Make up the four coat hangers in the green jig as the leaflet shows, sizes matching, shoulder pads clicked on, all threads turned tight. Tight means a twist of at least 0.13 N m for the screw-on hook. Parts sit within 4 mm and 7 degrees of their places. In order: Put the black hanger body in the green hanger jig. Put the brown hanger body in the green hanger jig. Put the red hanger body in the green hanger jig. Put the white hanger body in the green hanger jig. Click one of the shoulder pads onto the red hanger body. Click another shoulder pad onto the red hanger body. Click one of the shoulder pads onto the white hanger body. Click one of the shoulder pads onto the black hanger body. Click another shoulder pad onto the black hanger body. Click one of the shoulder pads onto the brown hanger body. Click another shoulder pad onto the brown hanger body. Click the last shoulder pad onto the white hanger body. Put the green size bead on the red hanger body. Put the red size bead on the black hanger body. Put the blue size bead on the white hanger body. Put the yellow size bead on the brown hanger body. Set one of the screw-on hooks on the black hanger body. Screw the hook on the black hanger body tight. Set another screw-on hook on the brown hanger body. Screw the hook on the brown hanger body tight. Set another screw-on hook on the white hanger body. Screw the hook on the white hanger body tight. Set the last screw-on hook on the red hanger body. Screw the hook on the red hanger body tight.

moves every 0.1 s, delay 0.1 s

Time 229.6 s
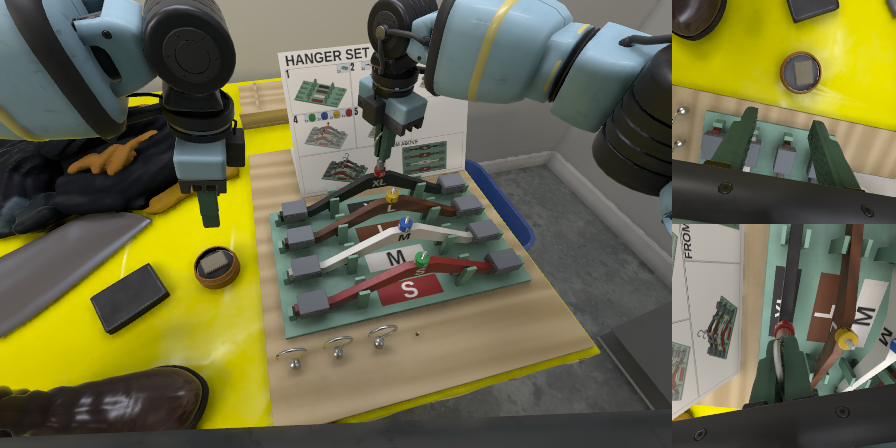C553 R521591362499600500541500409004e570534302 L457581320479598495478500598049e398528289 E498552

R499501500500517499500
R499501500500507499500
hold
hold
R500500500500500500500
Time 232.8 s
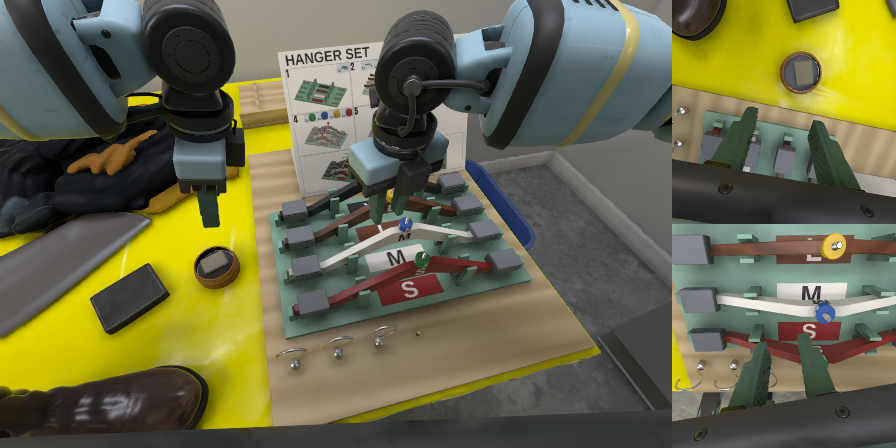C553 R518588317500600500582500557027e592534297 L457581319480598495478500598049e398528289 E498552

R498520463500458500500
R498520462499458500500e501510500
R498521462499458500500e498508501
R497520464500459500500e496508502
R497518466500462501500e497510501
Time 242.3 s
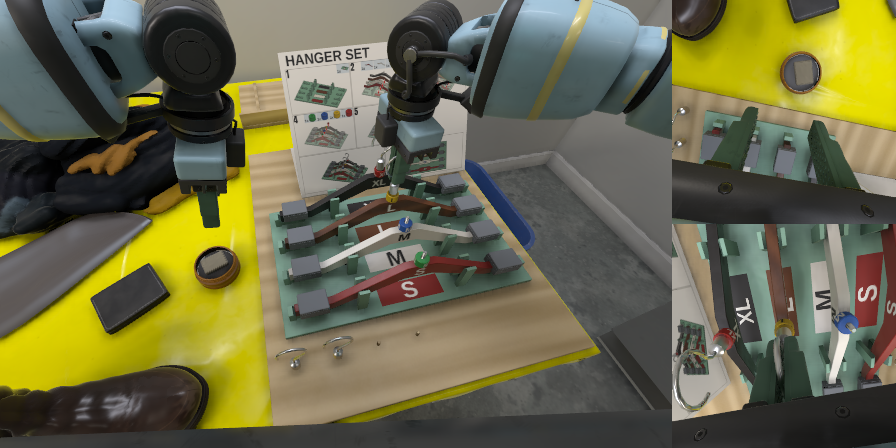C553 R525590345500600500521500402004e587532299 L457581320479598495478500598049e398528289 E498552

R500503500500533500500
R500502500500512500500
Re499497500
hold
hold
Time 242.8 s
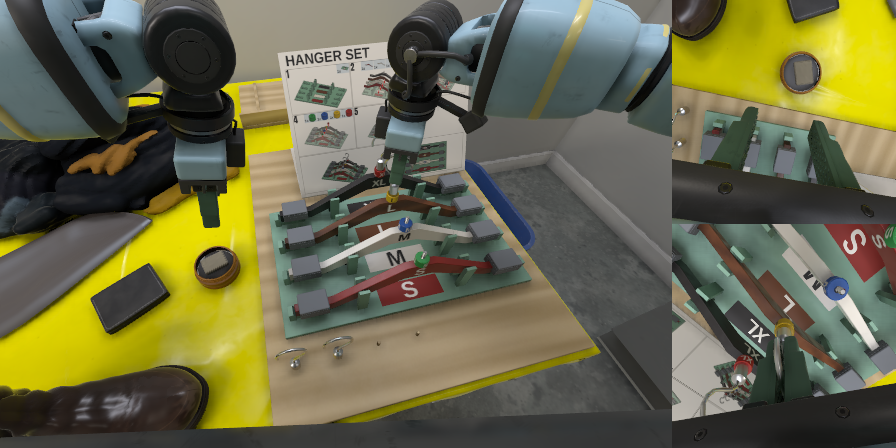C553 R525590345500600500472500404004e587531299 L457581320479598495478500598049e398528289 E498552

R500503500500499500540
R500503500500498500540
R500501500500495500540
R500499500500491500529
R500500500500481500500
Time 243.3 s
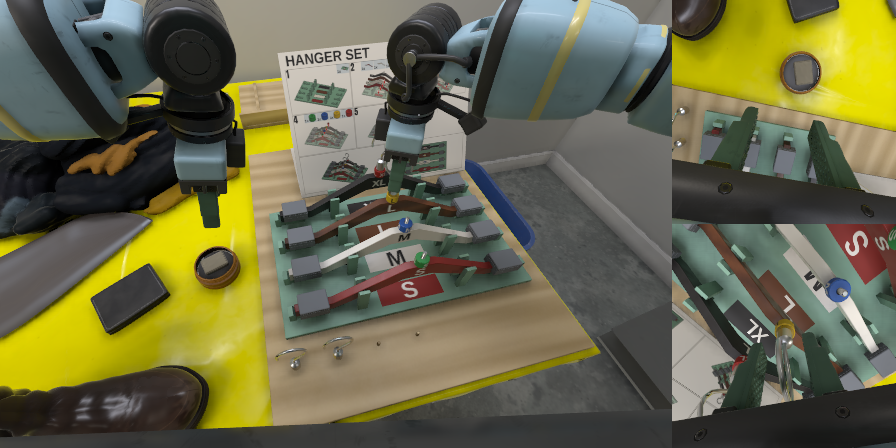C553 R525590345500600500475500403042e587531299 L457581320479598495478500598049e398528289 E498552

R501500500500470500500
R501500500500458500500
R500500500500449500500
R500500500500445500500
R500500500500444500500
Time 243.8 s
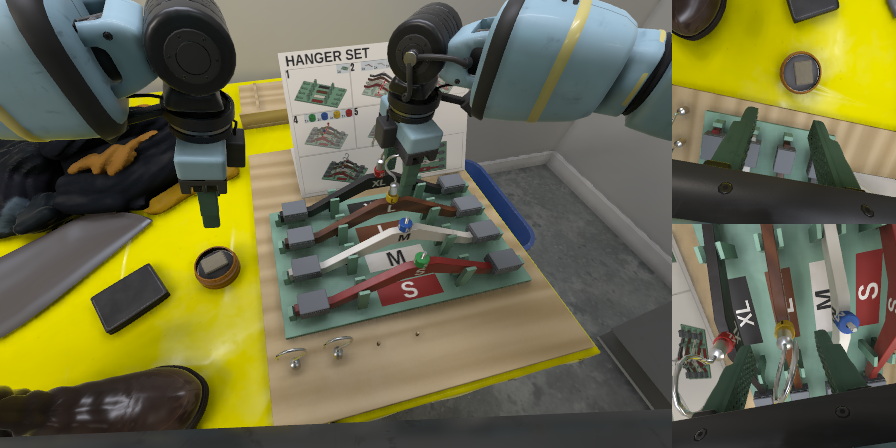C553 R525590345500600500546500411057e587533299 L457581320479598495478500598049e398528289 E498552

R500500500500444500500
R500500500500444500500
R500500500500443500500e500499500
R500501500499443500500
R500500500499444500500
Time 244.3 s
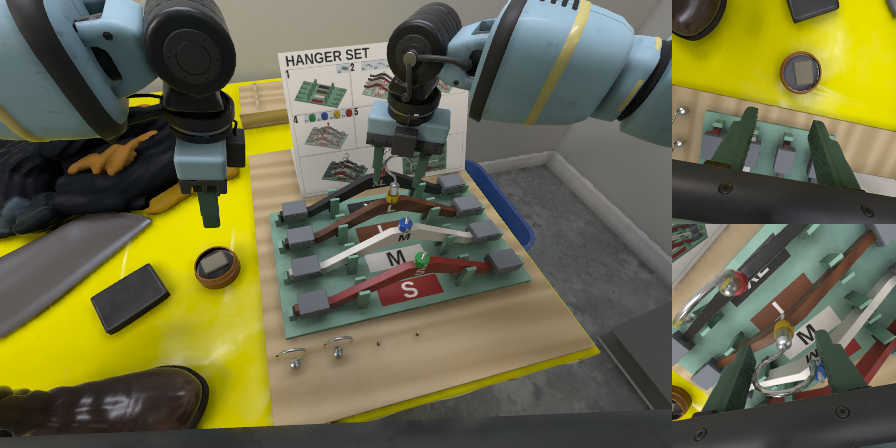C553 R525590345500600501599500485057e587534299 L457581320479598495478500598049e398528289 E498552

R500500500500444501500
R500500500500444501500
R500500500500443500500
R500500500500443500500
R500500500500444500500
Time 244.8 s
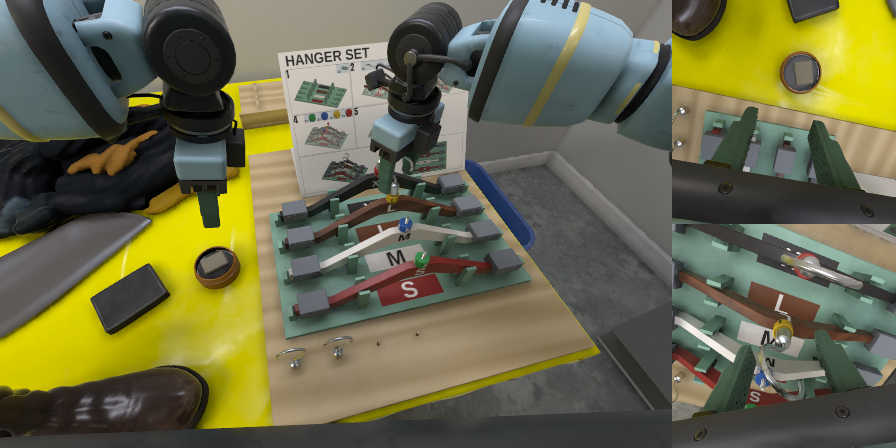C553 R525590345500600500562500578057e587535299 L457581320479598495478500598049e398528289 E498552

R500501500500444500500
R500500500499444500500e501499499
R500500500499444500500
R500499500500444501500
R500500500500443501500
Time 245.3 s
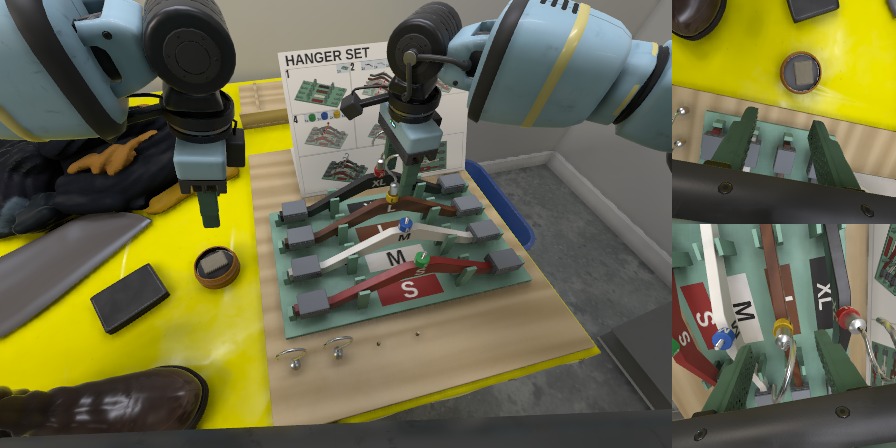C553 R525590345500600500464500593057e587536299 L457581319479598495478500598049e398528289 E498552

R500500500500443500500
R500501500500444500500
R500500500500444500500
R500500500500444500500
R500500500499443500460e499498500
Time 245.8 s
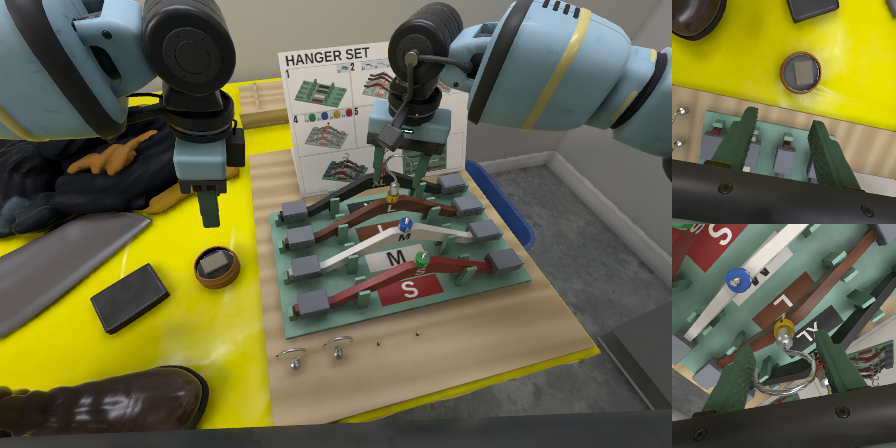C553 R525590345500600501400500505057e588538299 L457581319479598495478500598049e398528289 E498552

R500501500499443500460
R500500501500448500460
R500500500500469500463
R500500500500493500500
R500500500500512500500
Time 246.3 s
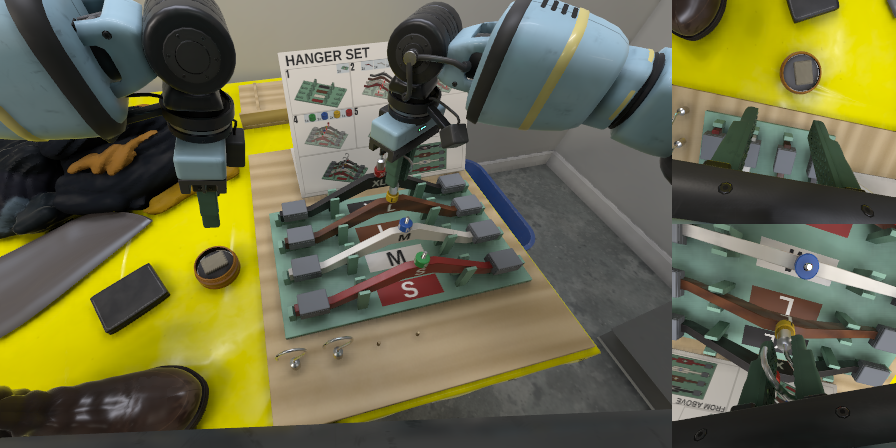C553 R525590345500600500427500432004e587538299 L457581319479598495478500598049e398528289 E498552

R500500500500525500500
R500500500500540500500
R500500500500551500500
R500500500501556500500e500495500
R500500500501558499500
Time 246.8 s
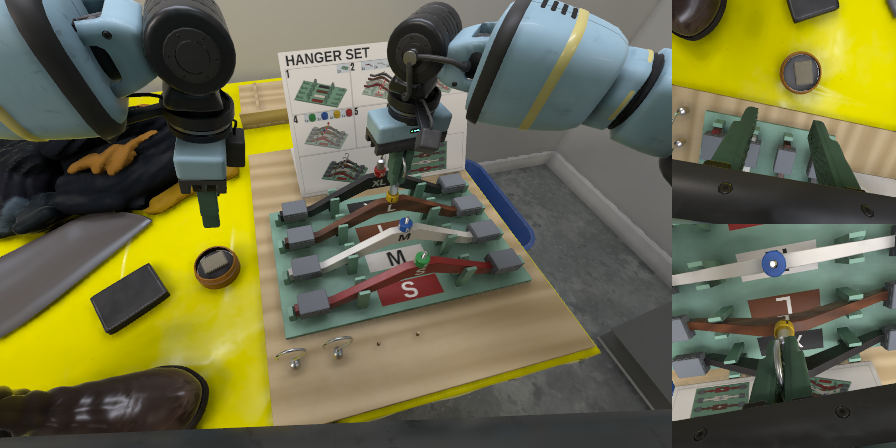C553 R525590345500600500402500481004e587538299 L457581319479598495478500598049e398528289 E498552

R500500501500558499500
R501500501500557499500
R501500500500557499500
R501500500501558499500
R501500500501558499500
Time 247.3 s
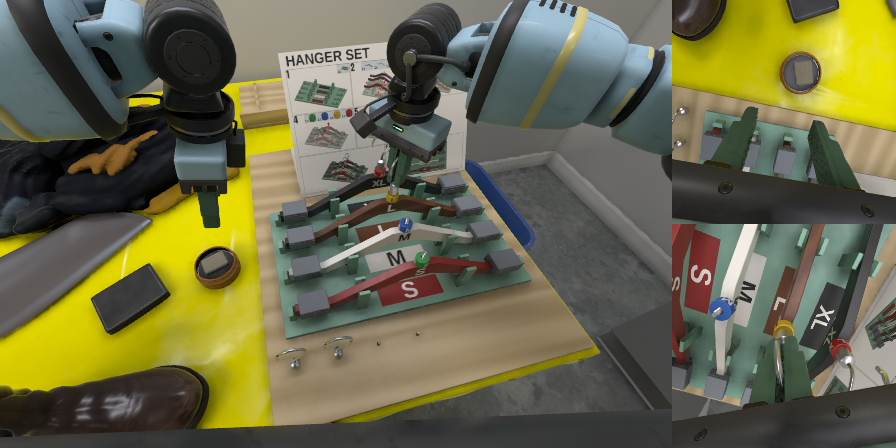C553 R525590345500600500435500576004e587537299 L457581320479598495478500598049e398528289 E498552

R501500500500558499500e501495499
R501500500500558499500
R501500500500557499500
R501500500500557499500
R501499500500558499500
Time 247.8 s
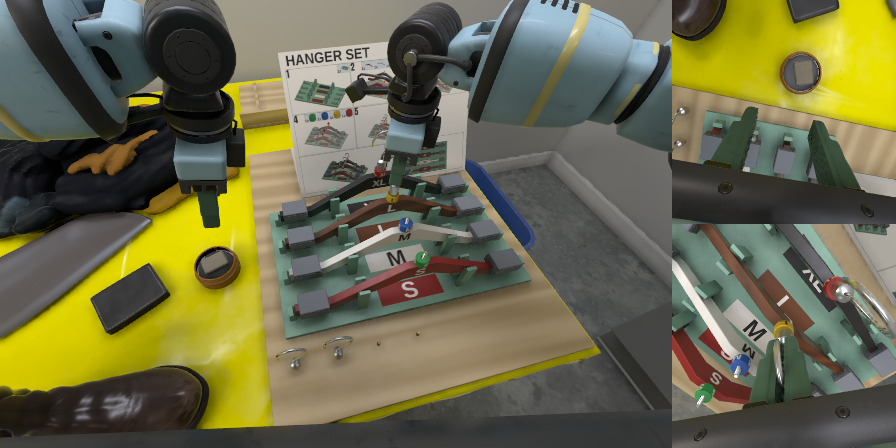C553 R525590345499600500536500593004e587536299 L457581319479598495478500598049e398528289 E498552

R501499500500558499500
R501499500500557499500e499495500
R501500500500557499500
R500500500500558499500
R500499500500558499500
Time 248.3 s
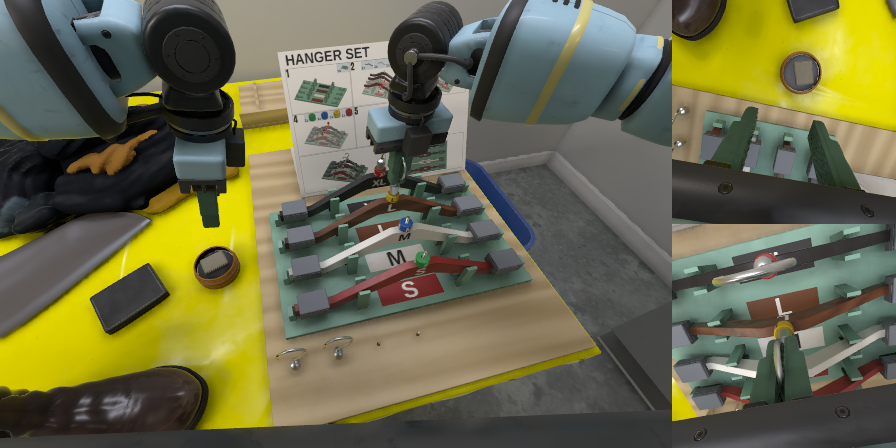C553 R525590345500600501599500514004e587534299 L457581319479598495478500598049e398528289 E498552

R500499499500557500500
R500499499500557500500e499494500
R500500500500558500500
R500499500500558500500
R500500500500558500500
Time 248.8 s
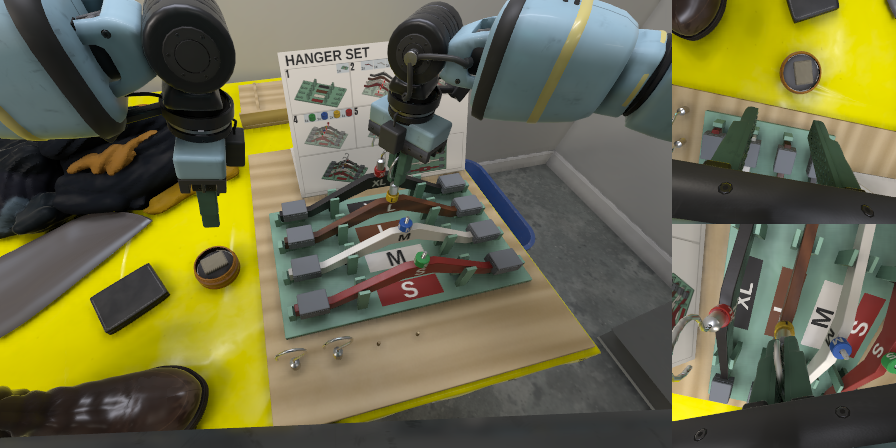C553 R525590345500600501550501414004e587532299 L457581319479598495478500598049e398528289 E498552

R500499500500557500500
R500499500500553500500
R500499500500534500500
R500499500500513500500
hold
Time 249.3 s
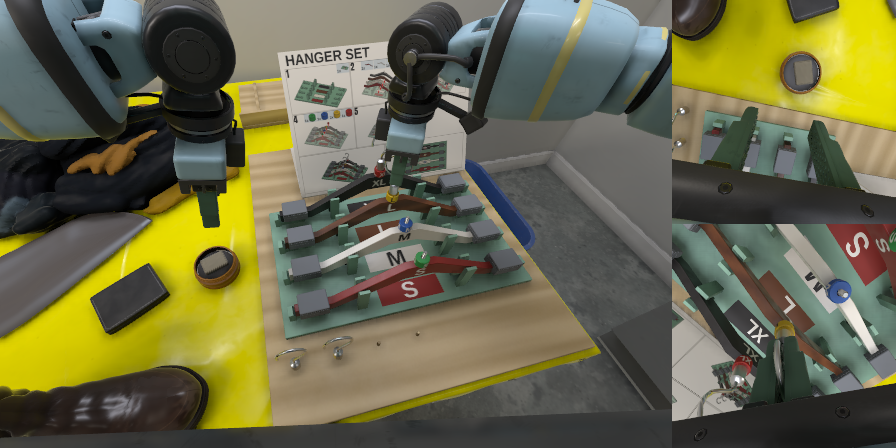C553 R525590345500600500470500405004e587532299 L457581319479598495478500598049e398528289 E498552

hold
R500500500500499500540
R500500500500497500540
R500500500500494500540e499497500
R500500500500491500531
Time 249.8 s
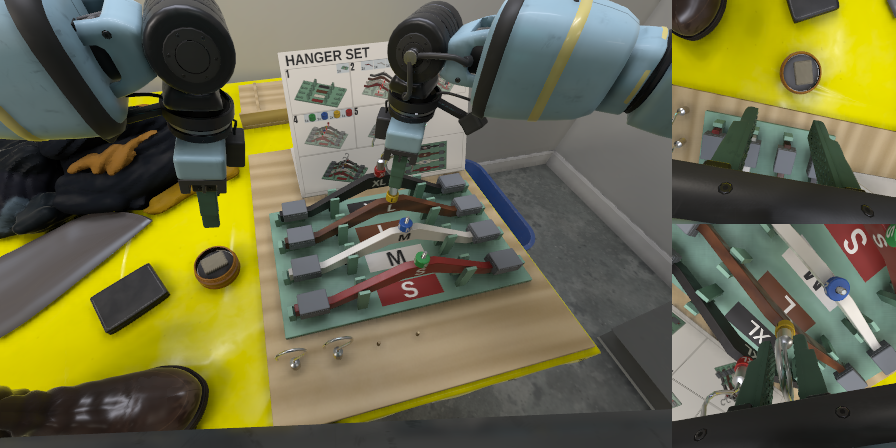C553 R525590345500600500472500404033e587531299 L457581319479598495478500598049e398528289 E498552

R500500500500482500500
R500501500500471500500
R500500500500458500500
R500500500500448500500
R500500500499444500500
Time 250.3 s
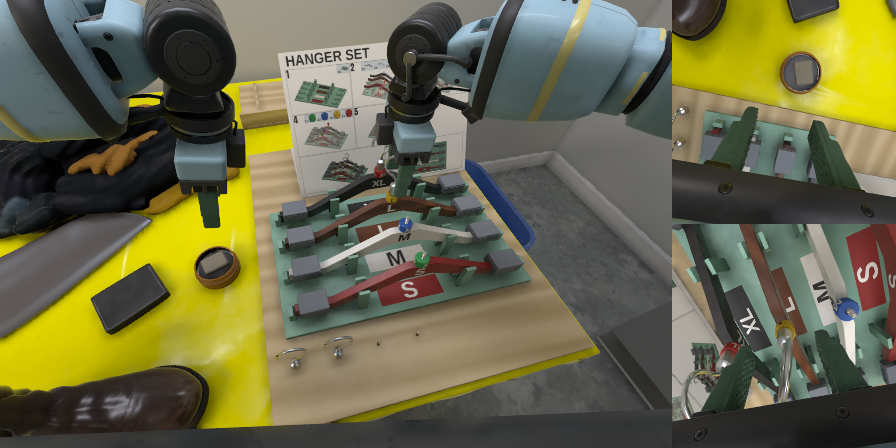C553 R525590345500600500515500401057e587532299 L457581320479598495478500598049e398528289 E498552

R500500500499444500500
R500500500500444501500
R500500500500443501500
R500500500500443500500e500500500
R500500500500443500500
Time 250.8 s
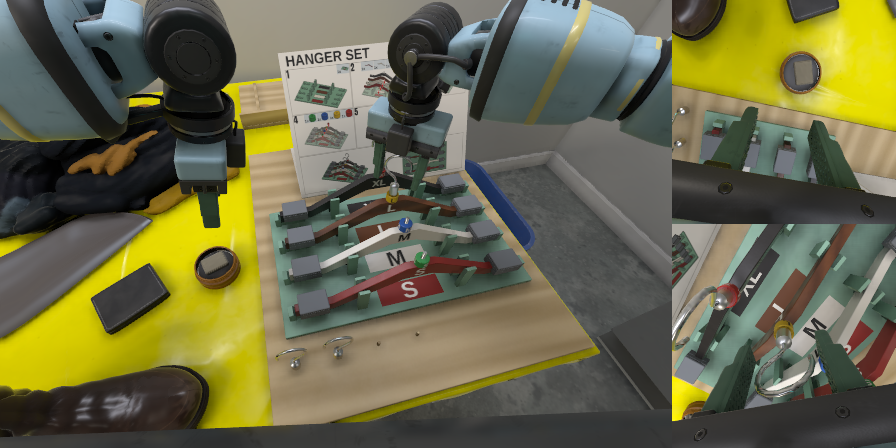C553 R525590345500600500593500463057e587535299 L457581320479598495478500598049e398528289 E498552

R500500500500444500500
R500500500500444500500
R500500500500443501500
R500500500500443501500
R500501500500444500500
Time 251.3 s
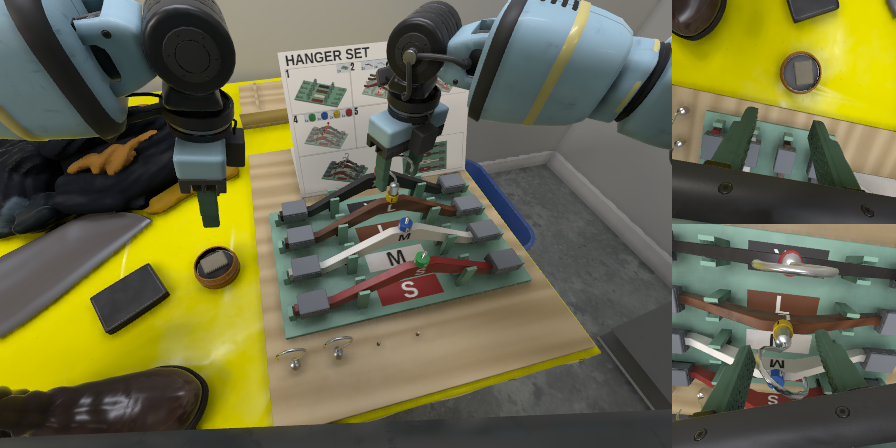C553 R525590345500600500578500563057e587535299 L457581319479598495478500598049e398528289 E498552

R500500500500444500500e498499501
R500500500499443500500
R500500500500443500500
R500501499500443500500
R500499500500444501500
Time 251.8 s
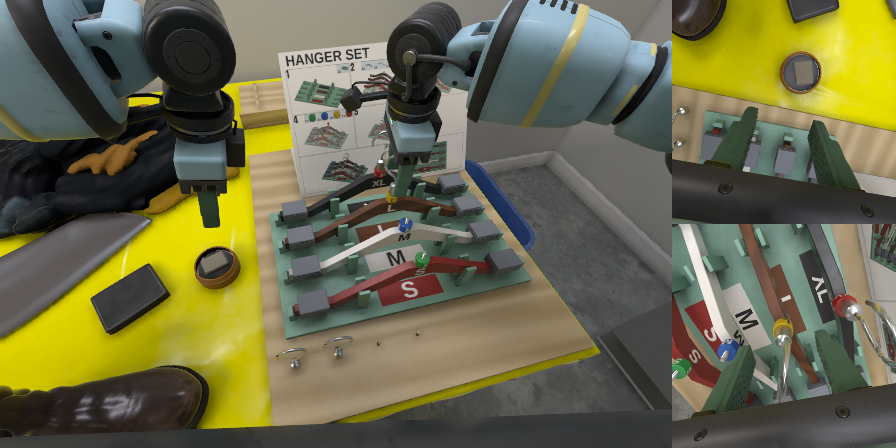C553 R525590345500600500484500599057e587536299 L457581320479598495478500598049e398528289 E498552

R500500500499444501500
R500500500499444500500
R500500500500443500500
R500500500500443500500e500498500
R500500500500443500500
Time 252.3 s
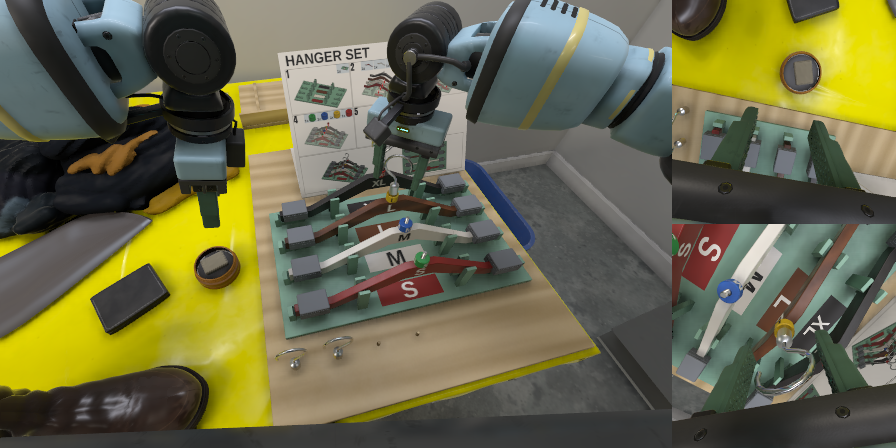C553 R525590345500600500406500535057e587538299 L457581320479598495478500598049e398528289 E498552

R500500500500443500460
R500500500500444501460
R500500500500448501460
R500500500500468500467
R500501500500493499500
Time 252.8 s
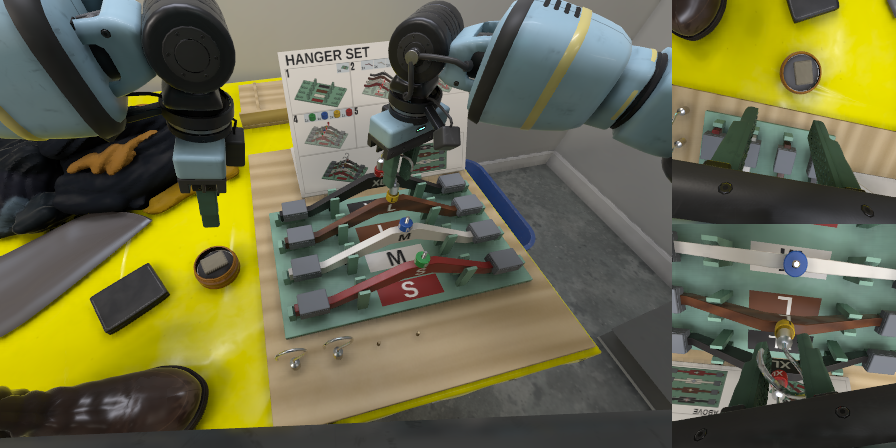C553 R525590345499600500425500434012e588538299 L457581319479598495478500598049e398527289 E498552

R500501500500513500500
R500501500500525500500
R500501500500539500500e498496501
R500501501500551500500
R500501501500557500500
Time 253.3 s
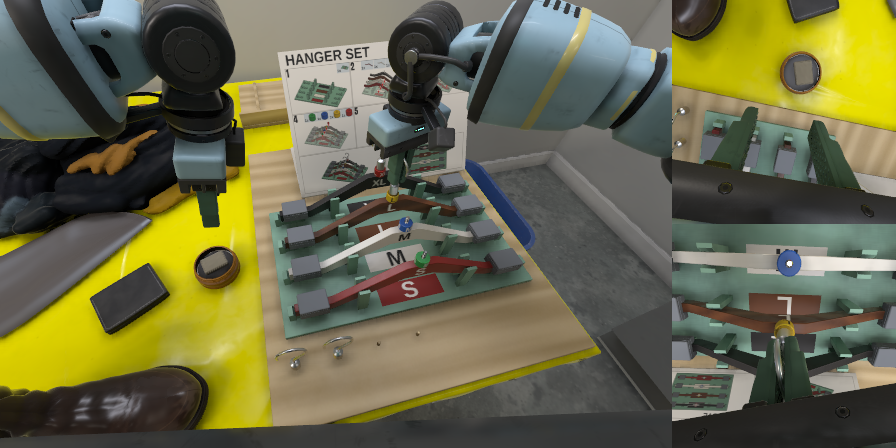C553 R525590345500600500408500461004e588537299 L457581319479598495478500598049e398528289 E498552

R500501500500558499500
R500501500500557499500
R501501500500557500500
R501501500500557500500e500496500
R501501500500558500500
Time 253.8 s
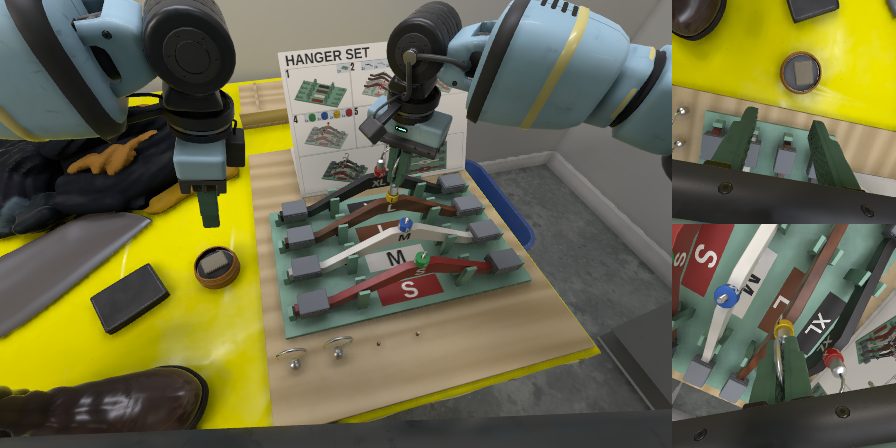C553 R525590345500600500428500569004e587536299 L457581319479598495478500598049e398528289 E498552

R501501500500558499500
R501501500500557499500
R501501500500557500500
R501501500500558500500
R501501500500558499500
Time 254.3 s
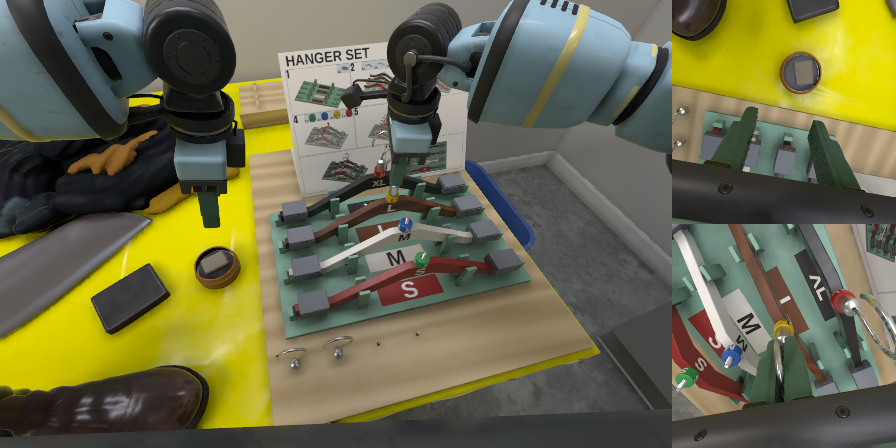C553 R525590345500600501525499597004e588536299 L457581320479598495478500598049e398528289 E498552

R501501500499558499500e499497500
R501501500499557500500
R501501500500557499500
R501501500500557499500
R501501500500558500500e499494500
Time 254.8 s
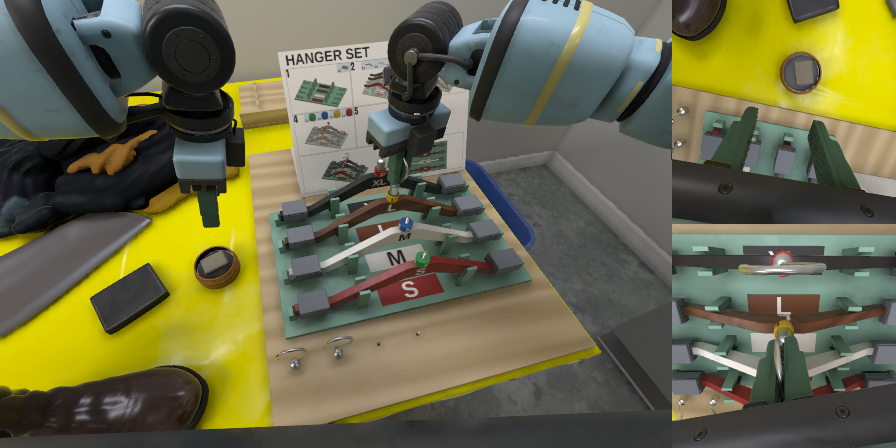C553 R525590345500600501594500535004e587535299 L457581319479598495478500598049e398528289 E498552

R500501500500558500500
R500501500500557500500
R500501500500557500500
R500501500500557500500
R500501500500558500500
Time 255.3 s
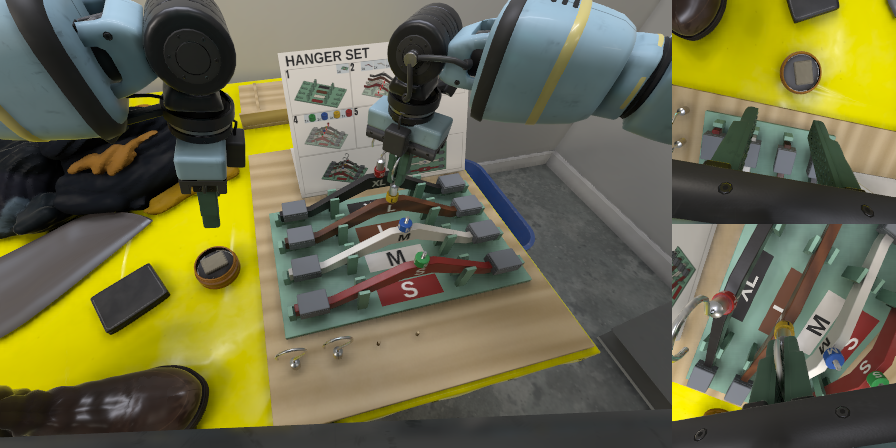C553 R525590345500600501576501435004e587533299 L457581320479598495478500598049e398528289 E498552

R500501500500558500500
R500501500500557500500e499495500
R500501500500553500500
R500501500500534500500
hold
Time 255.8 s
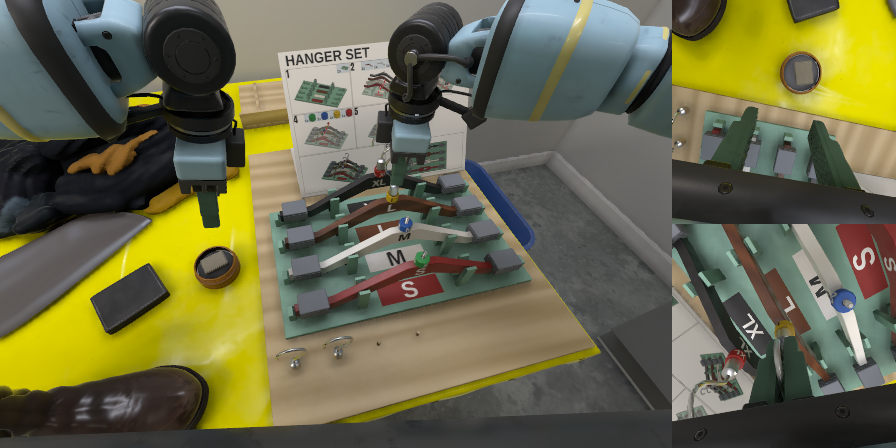C553 R525590345500600501482500402004e587531299 L457581319479598495478500598049e398528289 E498552

R500501501500502500500
hold
R500501500500500500540
R500501500500499500540
R500501500500497500540
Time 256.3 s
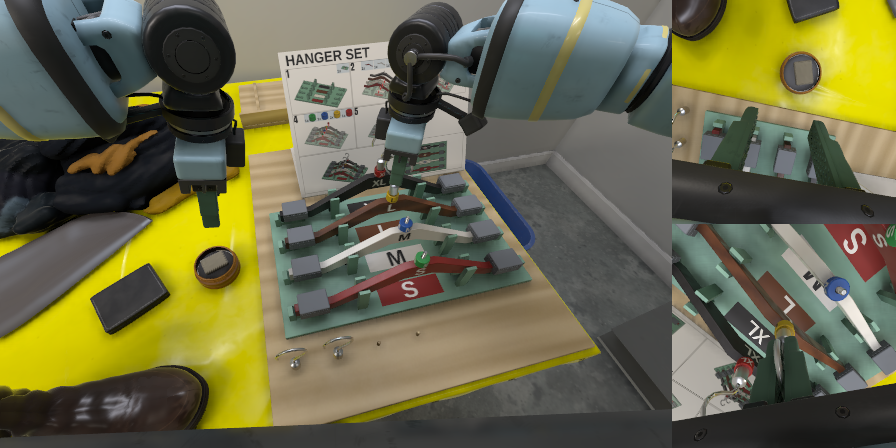C553 R525590345500600500470500405004e587531299 L457581319479598495478500598049e398528289 E498552

R499500500500494500539
R499499500500490500500
R500500500500481500500
R500500500500471500500
R500500500500460500500
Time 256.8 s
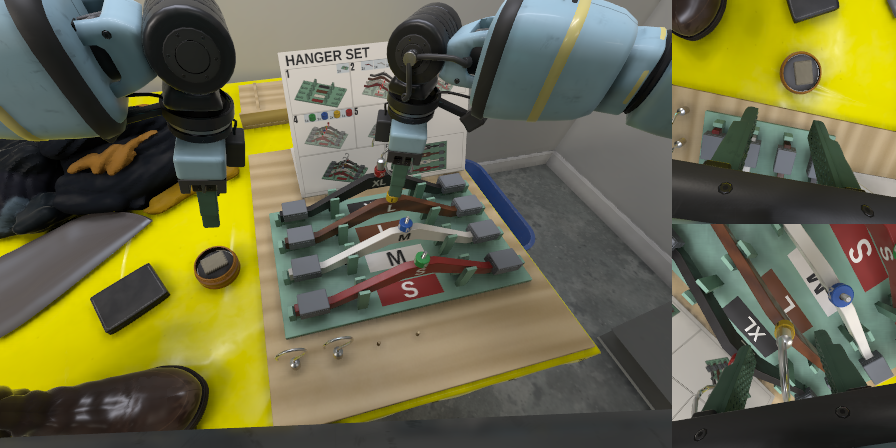C553 R525590345500600500487500401057e587532299 L457581319479598495478500598049e398528289 E498552

R500499500500451500500
R500500500500447500500
R500500500500446500500
R500500500500447501500e499500501
R500500500500447501500
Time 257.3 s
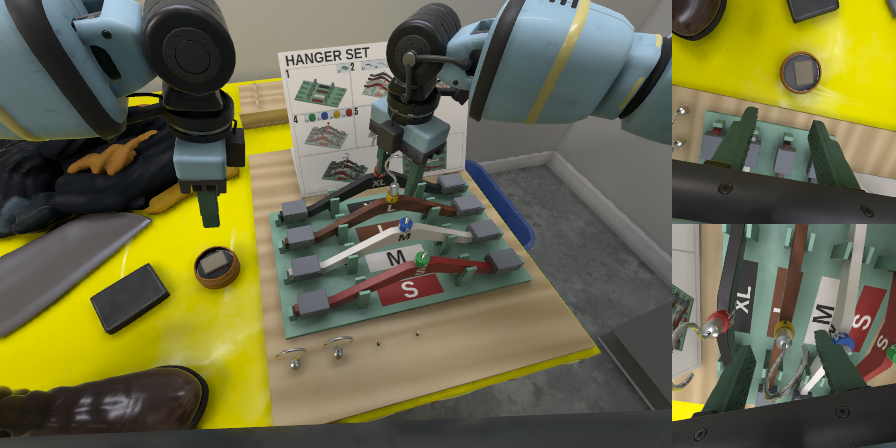C553 R525590345500600500568500427057e587534299 L457581319479598495478500598049e398528289 E498552

R500500500500446500500
R500501500500446500500
R500500500500447500500
R501500500500447500460
R500500500500446500460
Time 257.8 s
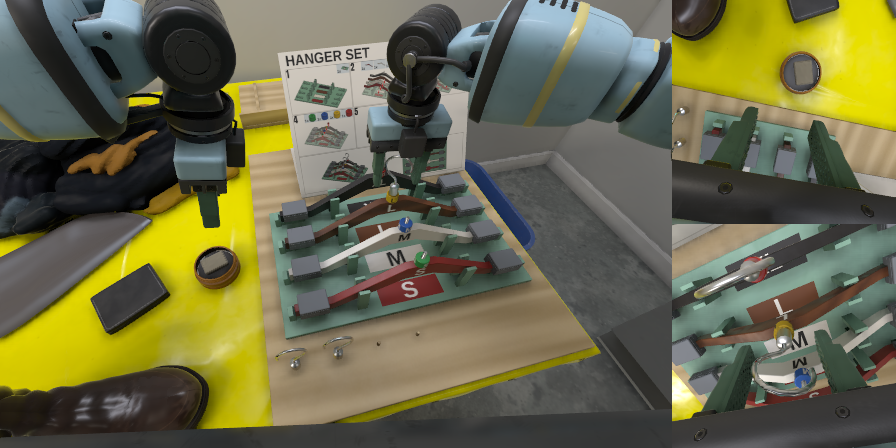C553 R525591345500600500599500517057e587535299 L457581320479598495478500598049e398528289 E498552

R500500500500450500460
R500500500499470500460
R500500500499494500500
R500500500500513500500
R500500500501525500500e500496500
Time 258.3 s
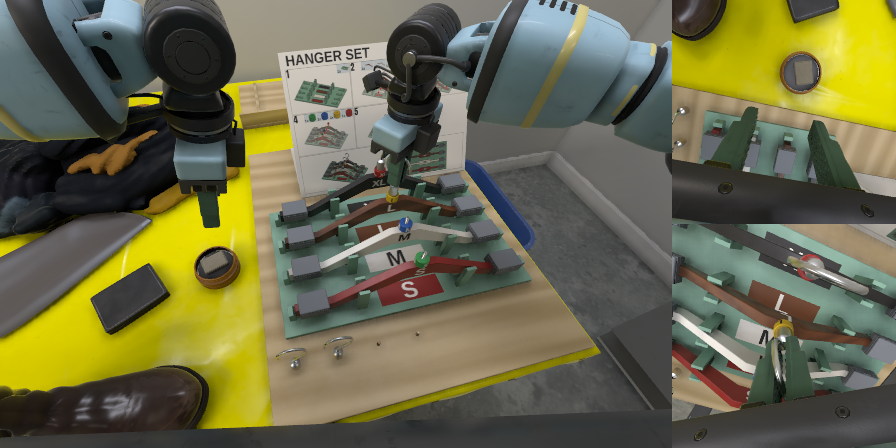C553 R525591345500600500568500573004e587536299 L457581320479598495478500598049e398528289 E498552

R500500500500540500500
R500500501500553500500
R500500501500558500500
R500500500501559500500
R500500500501559499500e499494500
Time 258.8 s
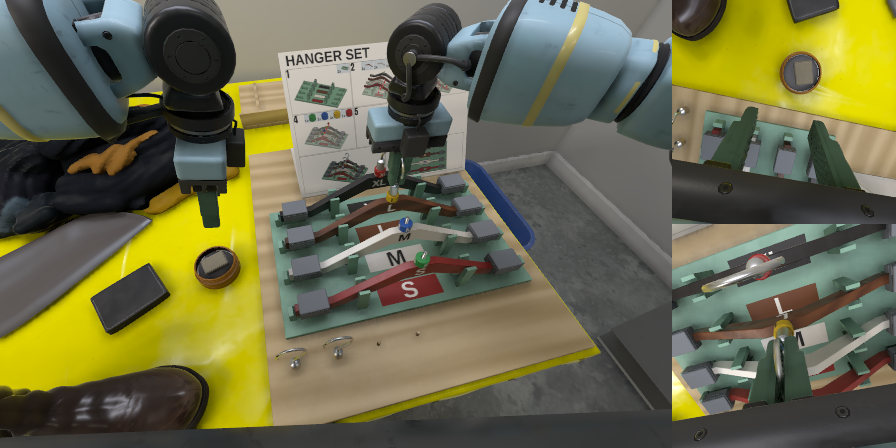C553 R525591345500600500600500505004e587535299 L457581320479598495478500598049e398528289 E498552

R500500501500559499500
R501500501500560499500
R501500500501558499500
R501500500501546499500
R501500500500533499500
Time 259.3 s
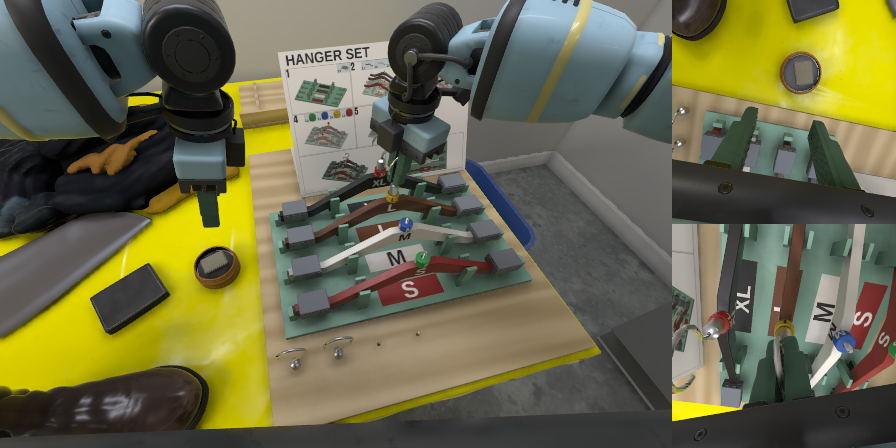C553 R525590345499600500550500413004e587533299 L457581319479598495478500598049e398528289 E498552

R501500500500518499500
R501500500500507499500
hold
hold
R501500500499501499520e499501500 L500494500e501490498
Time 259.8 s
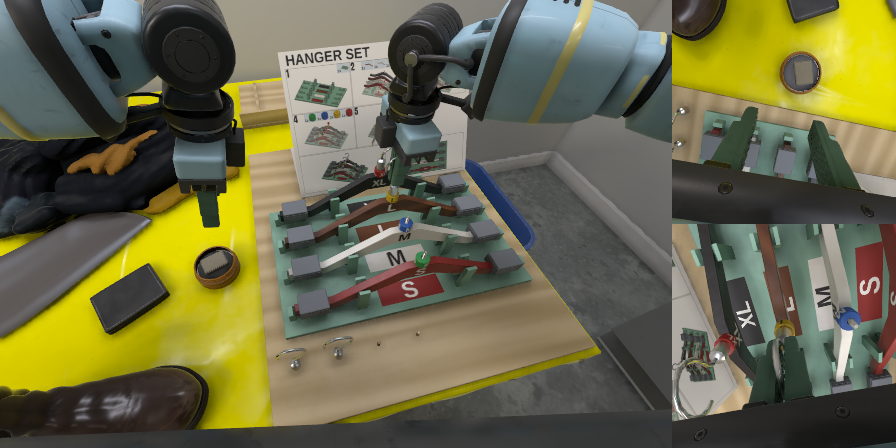C553 R525590345499600501522501403004e587533299 L457581319479598495478500598049e398528289 E498552

R501499500e498496500 L500486500e502481497
R500492500500500499500 L501474500e502479496
R499481500500497500500 L500467499e503477495
R499468500500494500500 L500471499e502475493
R499459498500491500500 L500481500e503481495
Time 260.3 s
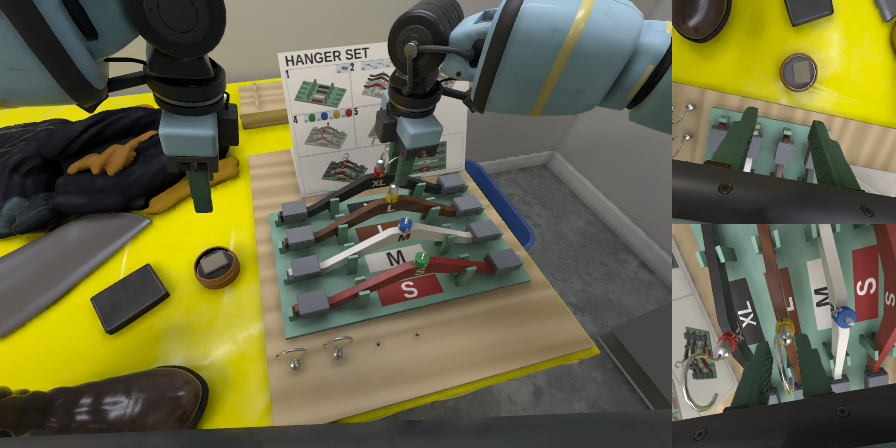C553 R525587345500600500524500403024e587530298 L457571319479598495478500598049e399519287 E498552

R496464493500484500500 L500490500
R493478486500475500500
R490496478500466500503
R488507473500461500500
R488514470499458500500
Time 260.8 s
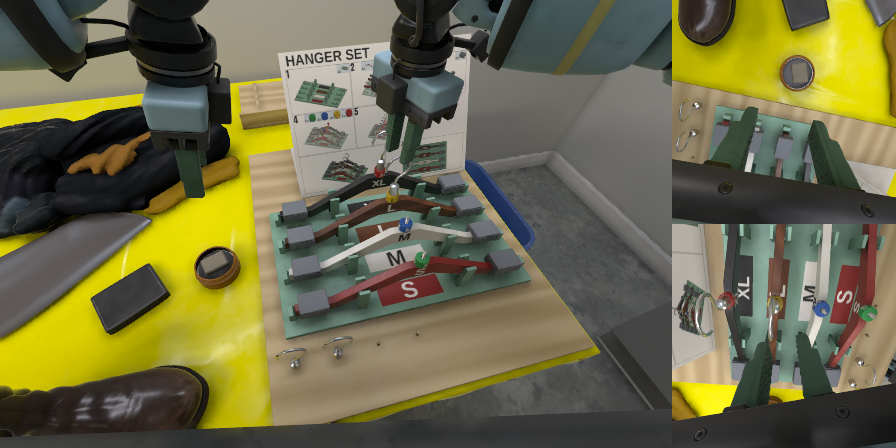C553 R522574337500600501564500423027e588525297 L457566319479598495478500598049e399514286 E498552

R487514470499457501500
R487515470499457501500
R487515469500457500500
R487515469500457500500
R486514469500457500500e497506502
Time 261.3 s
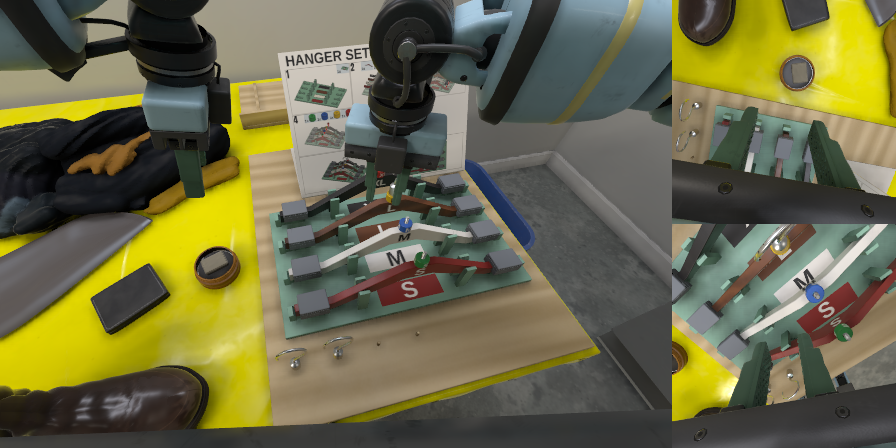C553 R516581323500600500599500485027e589529298 L457566319479598495478500598049e399514286 E498552

R486514470499457500500e493506503
R487514470499457500500e493507503
R487514469499457501500
R487514469500456501500
R487515469500457501500
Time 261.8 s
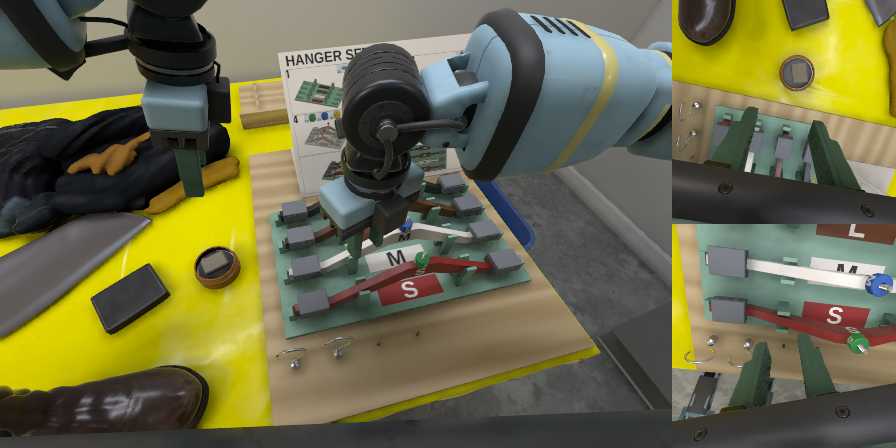C553 R508590305500600500574500567027e584535300 L457566319479598495478500598049e399514286 E498552

R487514470500457500500
R487514470499457500500
R487515470499458500500e483507504
R489518473499463500500e483507503
R491519478500469501500
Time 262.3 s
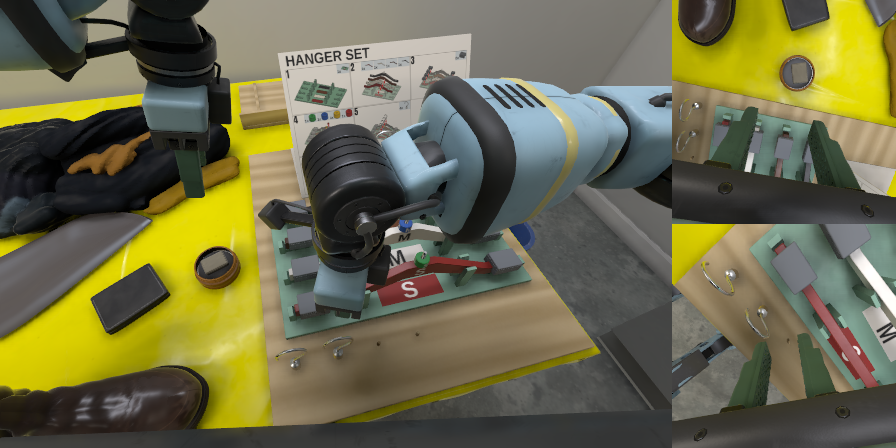C553 R501598288501600500504500600027e576539302 L457566319479598495478500598049e399514286 E498552

R494517487500481501500
R498514493500491500500
R499508498500497500500
hold
hold
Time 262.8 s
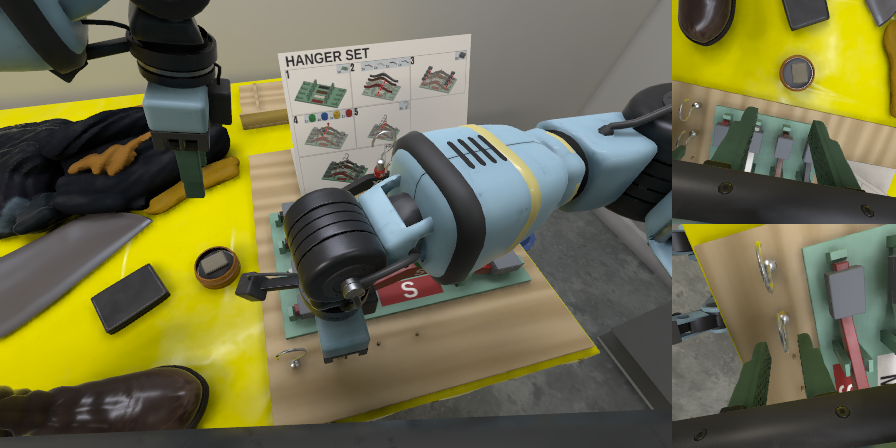C553 R499605283500600500479500598027e573543302 L457566319479598495478500598049e399514286 E498552

hold
R503508500500500500500
R504517500500499500500
R503527499
R502533499
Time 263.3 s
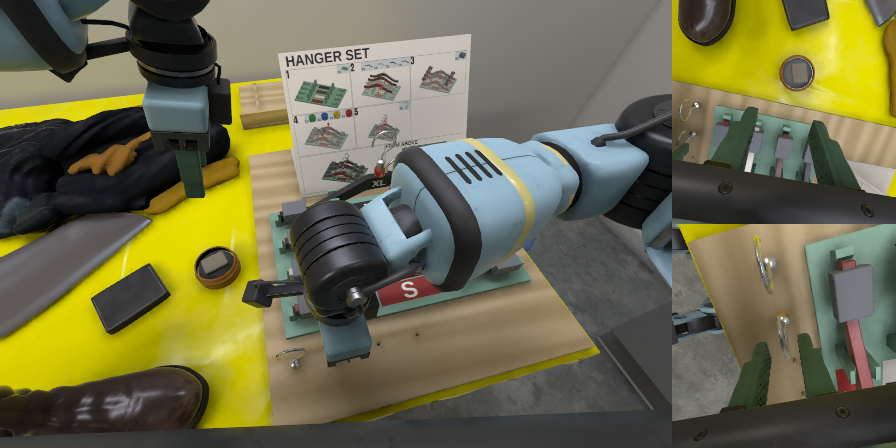C553 R500610283500600500478500598027e574545302 L457566320479598495478500598049e399514286 E498552

R501532499
R500525500
R500513500
R500504500
hold
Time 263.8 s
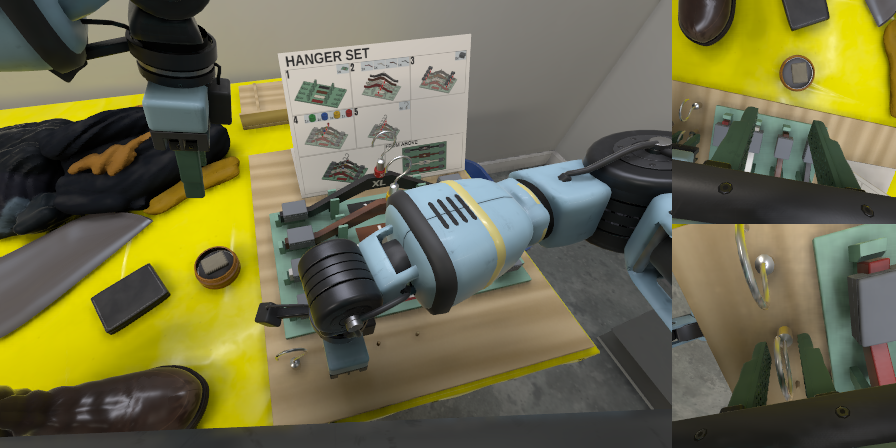C553 R500622283500600500478500598027e574554301 L457566320479598495478500598049e399514286 E498552

R500500500500500500473
hold
hold
hold
hold
hold
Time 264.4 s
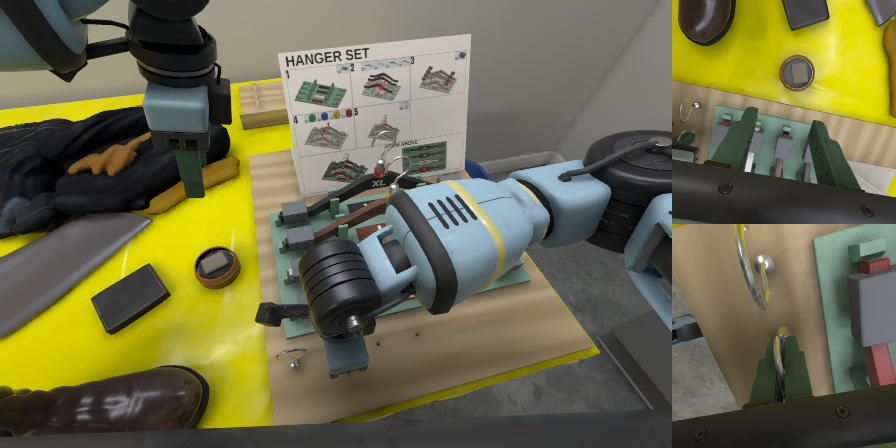C553 R500622283500600500478500598004e574554301 L457566320479598495478500598049e399514286 E498552

R500492500
R500481501
R501467502
R502458504500499500500e505472502
R508458514500498500500
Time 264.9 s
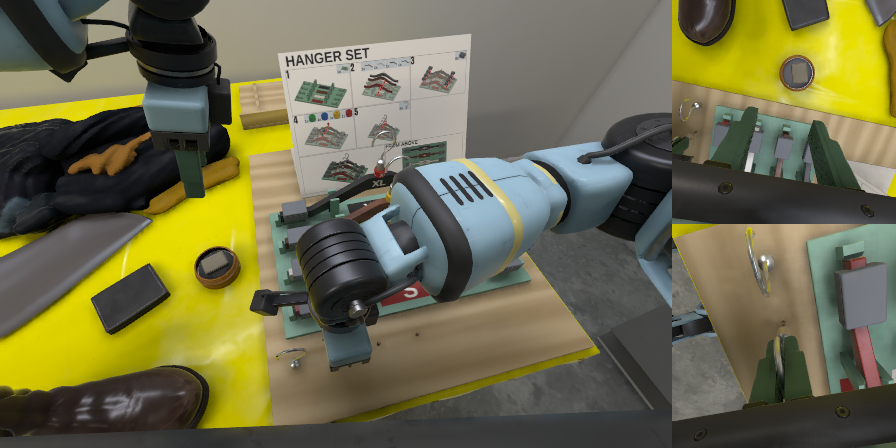C553 R500610284500600500477500597004e575546302 L457566319479598495478500598049e399514286 E498552

R515463524500496500500
R523470534500495500500
R527476541500494500500
R529478544500493500500
R529478545500493500500
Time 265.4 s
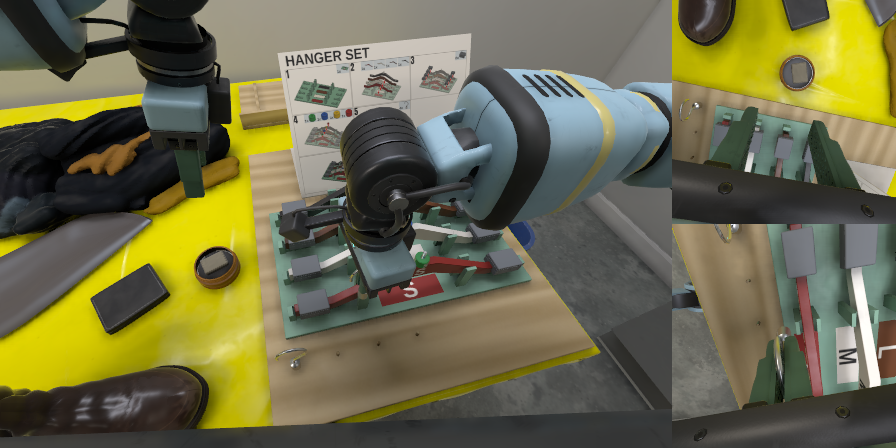C553 R512593302500600500468500595004e590537298 L457566319479598495478500598049e399514286 E498552

R529477545500494499500
R529478544500494499500
R527480541500493500500
R524484537500494500500
R517491526501496500500e505494497
